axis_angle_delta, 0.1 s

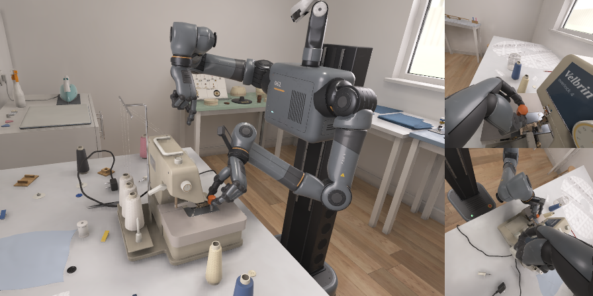R 520 -89 1068, 22 -52 -83, -16 82 -55, 0, tips 35 77 95, 30 110 121, 6 40 65, -13 38 60. L 509 168 870, 72 -6 -69, 5 -99 15, 6, tips 16 -31 123, 25 -63 125, 6 -45 64, -14 -43 56. Base. Camera 849 767 1312, -47 -79 -38, -87 49 6

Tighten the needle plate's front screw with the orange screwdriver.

right position: 0.0 0.0 0.0; thumb: 0.0 0.0 0.0; index: 0.0 0.0 0.0; middle: 0.0 0.0 0.0; ring: 0.0 0.0 0.0
left position: 0.0 0.0 -0.2; rotation: 0.00 0.00 1.00 8.5; gripper: 0.0; thumb: 0.4 -1.1 -0.3; index: -0.1 1.1 -0.3; middle: 0.0 0.0 0.0; ring: 0.0 0.0 0.0
base: 0.0 0.0 0.0
